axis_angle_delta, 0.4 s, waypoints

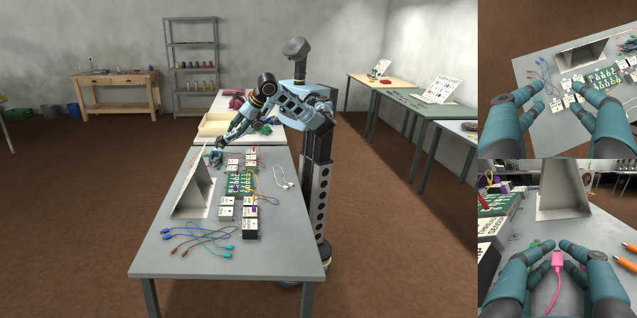R 471 -340 28, 55 76 -35, 81 -58 0, 3, tips 19 -10 132, 19 10 131, -19 16 133, -19 -17 133. L 574 362 504, 39 -40 -83, -71 -70 0, 40, tips 19 28 131, 19 -28 131, -19 -28 131, -19 28 131. Base. Camera 977 1372 888, -34 -84 -43, -92 38 -2

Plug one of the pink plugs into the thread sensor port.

right position: 0.1 0.0 1.2; rotation: -0.90 0.36 -0.26 0.1; gripper: 0.4; thumb: 0.0 0.0 0.0; index: 0.0 0.0 0.0; middle: 0.0 -1.2 -0.3; ring: 0.0 1.5 -0.3
left position: 0.1 0.0 0.0; rotation: 0.69 0.72 -0.06 0.1; middle: 0.0 0.0 0.0; ring: 0.0 0.0 0.0
base: 0.0 0.0 0.0
